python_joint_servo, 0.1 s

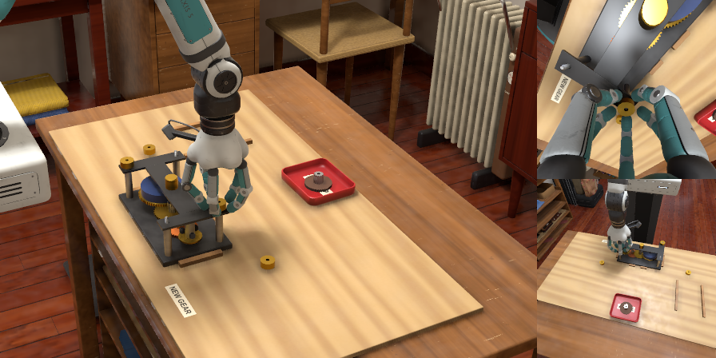R joints 3 31 125 -1 24 15, 474 -22 867, -1 -1 -100, 96 -29 0, 33, tips 0 -24 147, 24 -7 147, 15 20 146, -14 20 147, -24 -8 146. Torso joints 724. Base. Camera -70 -1248 1748, 39 75 -53, 89 -46 1
arm.servo_j([0.053, 0.543, 2.182, -0.012, 0.420, 0.257])
arm.gripper.move(0.033)
arm.move_thumb(0.000, -0.024, 0.147)
arm.move_index(0.024, -0.007, 0.147)
arm.move_middle(0.015, 0.020, 0.146)
arm.move_ring(-0.014, 0.020, 0.147)
arm.move_little(-0.024, -0.008, 0.146)
torso.move(0.724)
base.move(0.000, 0.000, 0.000)

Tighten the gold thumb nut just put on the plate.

arm.servo_j([0.056, 0.544, 2.184, 0.002, 0.416, -0.222])
arm.move_ring(-0.015, 0.020, 0.147)
arm.move_little(-0.024, -0.007, 0.147)
